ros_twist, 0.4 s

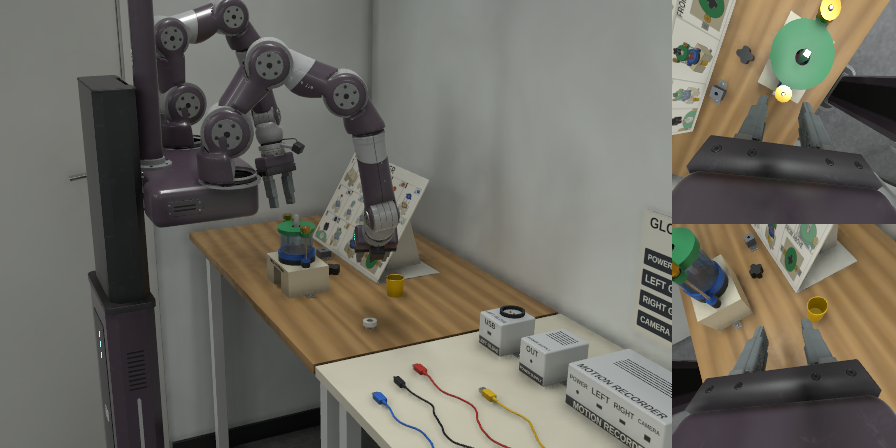R 416 -141 139, 25 70 -67, 94 -34 0, 48. L 307 157 207, 9 -23 -97, -95 -32 -1, 44. Base. Camera -436 -1794 803, 40 87 -30, 91 -42 0

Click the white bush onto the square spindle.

right_twist: {linear: {x: -0.091, y: -0.174, z: -0.091}, angular: {x: -0.08, y: 0.02, z: -0.01}}
right_gripper: {position: 0.048}
left_twist: {linear: {x: -0.026, y: 0.042, z: -0.016}, angular: {x: -0.69, y: -0.20, z: -0.07}}
left_gripper: {position: 0.044}
cmd_vel: {linear: {x: 0.000, y: 0.000}, angular: {z: 0.000}}
